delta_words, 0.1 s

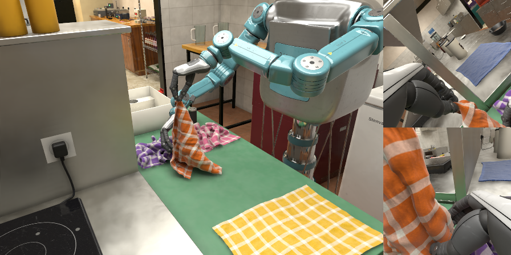R -63 536 945, 40 64 -65, -86 0 -52, 37, tips 15 17 125, 21 69 126, 4 69 125. L -52 328 913, -28 95 -11, 89 30 34, 0, tips 15 -42 125, 23 -52 126, 4 -49 125. Base. Camera 601, -1 44 90, 100 3 0

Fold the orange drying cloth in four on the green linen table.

R right 0 close 10t500506500i500494500m500495500 L right 0 tipaway 0t502479492i497514494m501504498 B500500500
